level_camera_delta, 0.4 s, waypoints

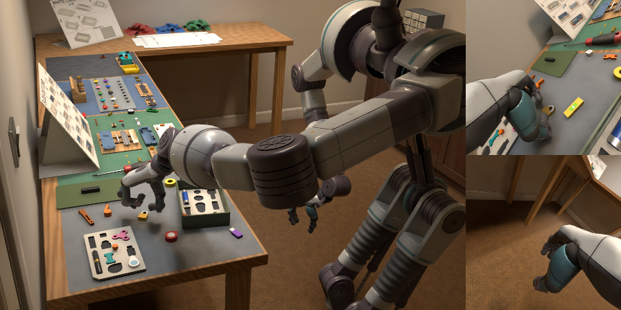R 305 1161 1683, 0 100 1, -71 -1 70, 60, tips 21 18 153, 30 98 155, 6 98 154. L -238 795 1209, 0 100 -2, 98 0 -20, 18, tips 24 -32 133, 25 -85 135, 8 -54 93. Base. Camera 1676, 1 45 89, 100 -2 0

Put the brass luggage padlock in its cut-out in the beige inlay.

R500500500500500500501t501500500i500500500m500500500 L499534499500499500501t500500499i500500500m500501499 B500500500
